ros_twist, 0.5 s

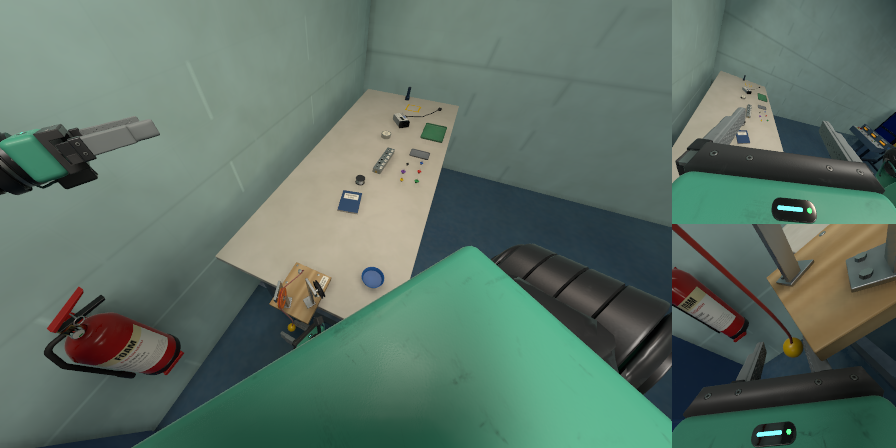R 385 3 768, 78 46 -42, 32 -87 -37, 55. L 541 59 1492, 29 -95 -7, -91 -30 29, 110. Camera 119 -36 1666, 54 -31 -79, -50 -87 0

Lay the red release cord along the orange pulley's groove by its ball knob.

right_twist: {linear: {x: -0.081, y: -0.049, z: 0.014}, angular: {x: 0.01, y: 0.00, z: 0.00}}
right_gripper: {position: 0.069}
left_twist: {linear: {x: 0.000, y: 0.000, z: 0.000}, angular: {x: 0.00, y: 0.00, z: 0.00}}
left_gripper: {position: 0.110}
